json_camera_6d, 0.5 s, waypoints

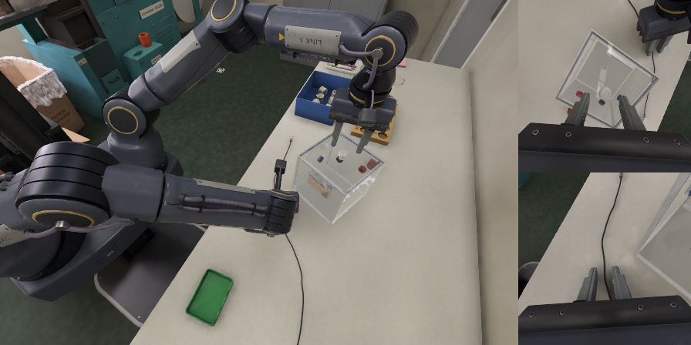R 43 65 680, 4 -4 100, 100 4 -4, 22. L 201 -66 546, 1 61 79, -92 -31 25, 46. Camera 596, -1 -61 -79
{"right": {"position": [0.043, 0.065, 0.680], "rotation": [0.038, -0.998, -0.043, 0.998, 0.040, -0.042], "gripper": 0.022}, "left": {"position": [0.201, -0.066, 0.546], "rotation": [-0.394, 0.734, -0.553, -0.919, -0.306, 0.249], "gripper": 0.046}}

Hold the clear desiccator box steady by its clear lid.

{"right": {"position": [0.043, 0.065, 0.680], "rotation": [0.031, -0.998, -0.046, 0.999, 0.033, -0.040], "gripper": 0.001}, "left": {"position": [0.201, -0.066, 0.546], "rotation": [-0.395, 0.734, -0.553, -0.919, -0.306, 0.249], "gripper": 0.046}}
